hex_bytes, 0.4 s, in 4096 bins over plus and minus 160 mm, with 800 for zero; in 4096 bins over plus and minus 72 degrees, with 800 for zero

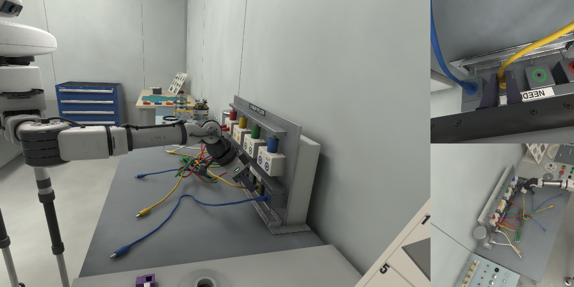R 126 354 668, 62 77 14, -22 0 98, 13. Base. Camera 1240, 2 32 95, 100 -5 0

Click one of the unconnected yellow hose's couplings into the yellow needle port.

7AC7FC84A8007DA7FBFF3800800800
